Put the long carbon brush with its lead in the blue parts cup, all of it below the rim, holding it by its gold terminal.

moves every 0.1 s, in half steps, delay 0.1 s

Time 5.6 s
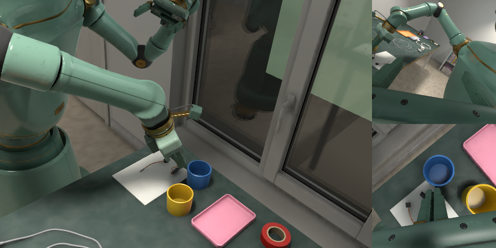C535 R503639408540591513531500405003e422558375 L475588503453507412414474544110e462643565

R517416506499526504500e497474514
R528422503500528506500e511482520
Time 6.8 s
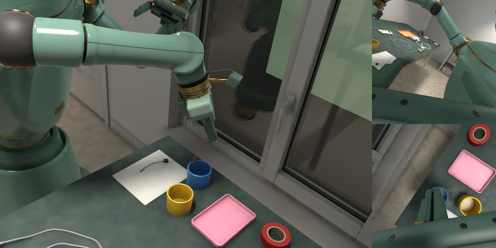C535 R519619406538593501502500400003e431556383 L475588503453507412414474544110e462643565

hold
hold
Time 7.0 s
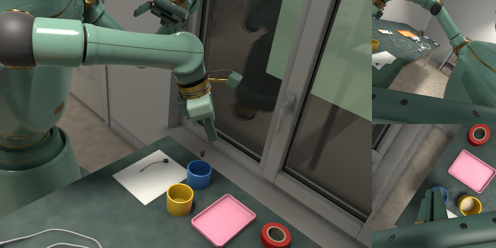C535 R519619406538592501502500400003e431556383 L475588503453507412414474544110e462643565

R497498500
hold
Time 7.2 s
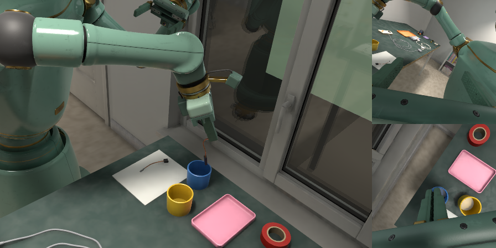C535 R519619406538592501502500400003e431556383 L475588503453507412414474544110e462643565

hold
hold
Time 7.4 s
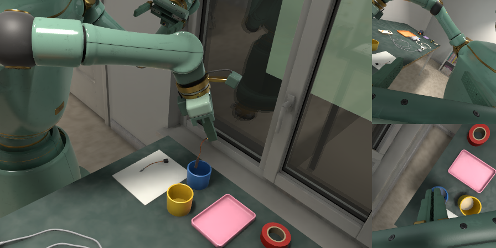C535 R519619406538592501502500400003e431556382 L475588503453507412414474544110e462643565

hold
hold
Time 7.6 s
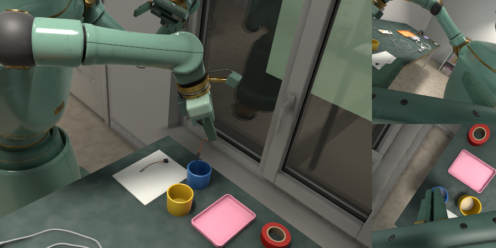C535 R519619406538592501502500400003e431556382 L475588503453507412414474544110e462643565

hold
hold
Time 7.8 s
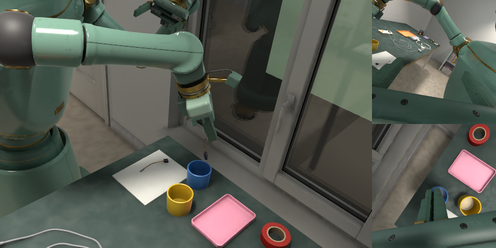C535 R519619406538592501502500400003e431556382 L475588503453507412414474544110e462643565

hold
hold
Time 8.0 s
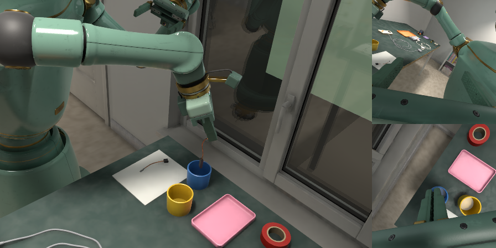C535 R519619406538592501502500400003e431556382 L475588503453507412414474544110e462643565

hold
hold
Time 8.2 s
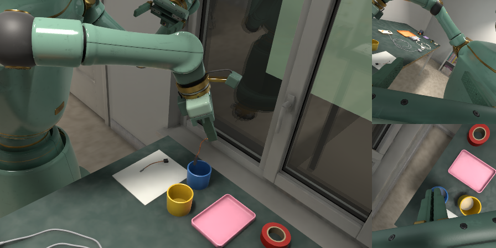C535 R519619406538592501502500400003e431556382 L475588503453507412414474544110e462643565

hold
hold
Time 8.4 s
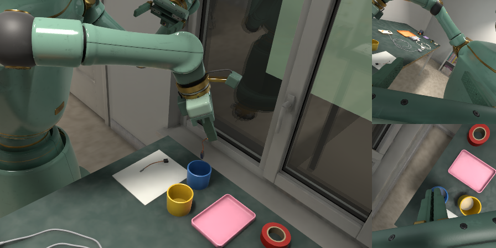C535 R519619406538592501502500400003e431556382 L475588503453507412414474544110e462643565

hold
hold
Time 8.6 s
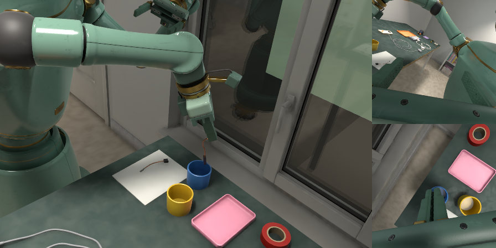C535 R519619406538592501502500400003e431556382 L475588503453507412414474544110e462643565

hold
hold
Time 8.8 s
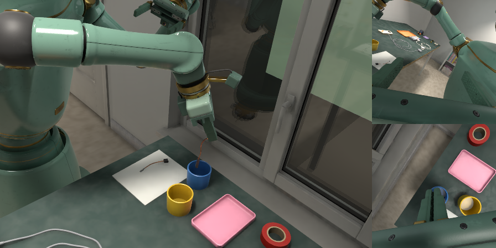C535 R519619406538592501502500400003e431556382 L475588503453507412414474544110e462643565

hold
hold
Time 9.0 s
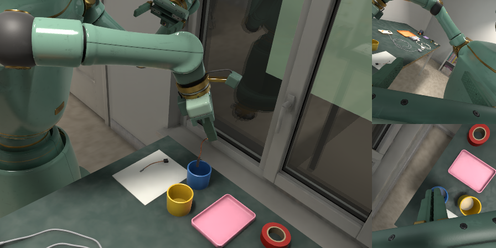C535 R519619406538592501502500400003e431556382 L475588503453507412414474544110e462643565

hold
hold
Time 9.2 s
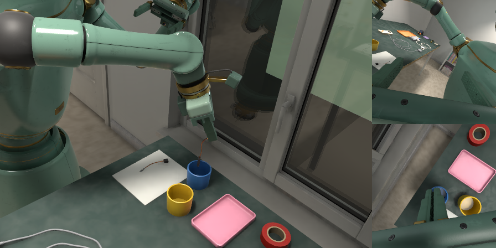C535 R519619406538592501502500400003e431556382 L475588503453507412414474544110e462643565

hold
hold
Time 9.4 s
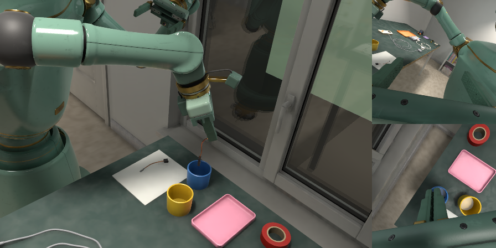C535 R519619406538592501502500400003e431556382 L475588503453507412414474544110e462643565

hold
hold
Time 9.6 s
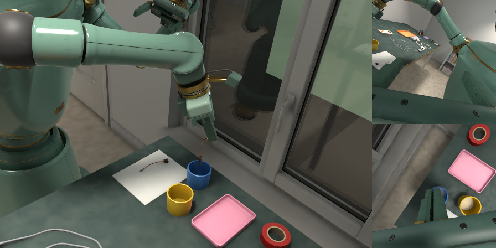C535 R519619406538592501502500400003e431556382 L475588503453507412414474544110e462643565

hold
hold
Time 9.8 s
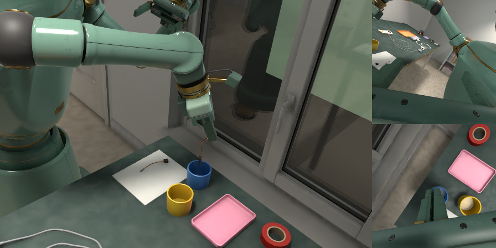C535 R519619406538592501502500400003e431556382 L475588503453507412414474544110e462643565

hold
hold
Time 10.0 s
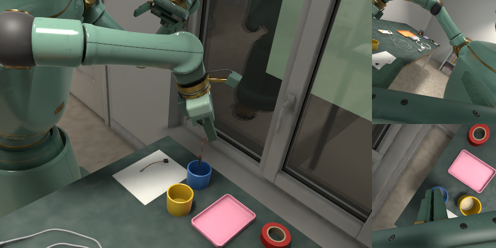C535 R519619406538592501502500400003e431556382 L475588503453507412414474544110e462643565

hold
R501504499
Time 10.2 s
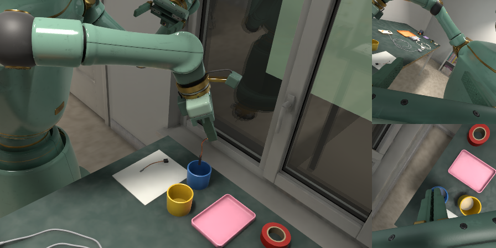C535 R519619406538592501502500400003e431556382 L475588503453507412414474544110e462643565

R504512499
R506526497
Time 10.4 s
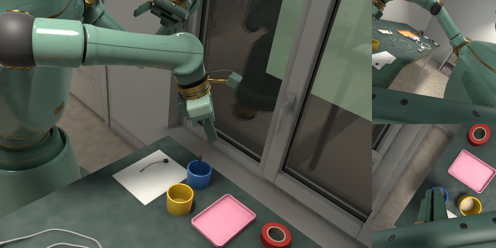C535 R519619405538592501502500400003e431556383 L475588503453507412414474544110e462643565

R507542496
R506552497
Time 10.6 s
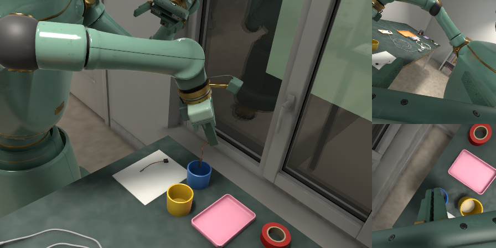C535 R520623405538593501502500400003e432558383 L475588503453507412414474544110e462643565

R504554499
R499548501
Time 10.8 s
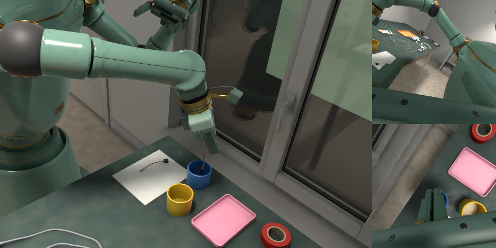C535 R521629405538593501502500400003e434560383 L475588503453507412414474544110e462643565

R492542503
R480534506
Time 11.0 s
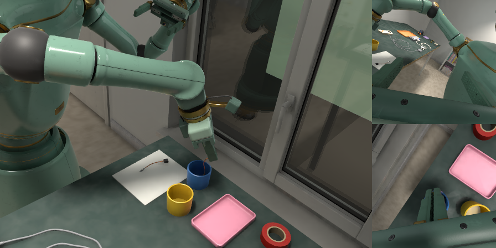C535 R521634405538593501502500400003e435562382 L475588503453507412414474544110e462643565

R475530506e490512484
R476528504e489514483
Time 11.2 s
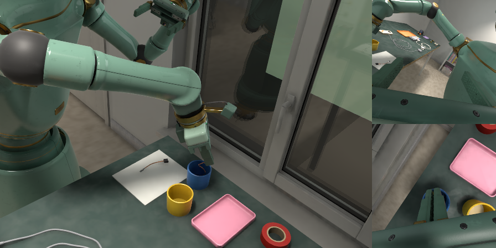C535 R518638406538592501502500400003e434563382 L475588503453507412414474544110e462643565

R483530500
R490532499
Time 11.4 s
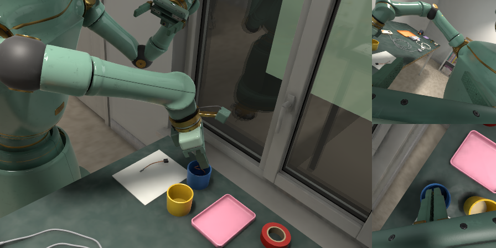C535 R516641406538592501502500400003e433565380 L475588503453507412414474544110e462644565

R494536500
R497530500
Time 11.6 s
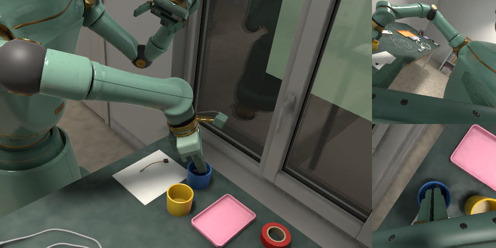C535 R516644406538592501502500400003e433566379 L475588503453507412414474544110e462643565

R500518500
R500508500
